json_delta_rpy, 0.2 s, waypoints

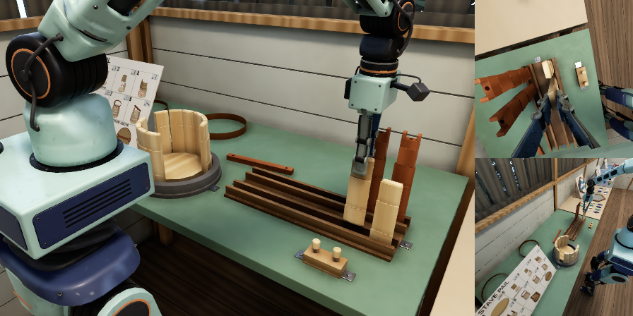R 420 -360 188, 0 1 -100, -100 -1 0, 14. Base. Camera -274 -572 545, 71 54 -45, 60 -80 -1

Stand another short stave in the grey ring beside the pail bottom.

{"arm": {"position": {"x": -2.2, "y": 14.6, "z": 40.0}, "rotation": {"roll": -0.3, "pitch": 0.4, "yaw": 1.5}, "grip": 0.01}, "base": {"forward": 0.0, "left": 0.1, "turn_left": 0.0}}
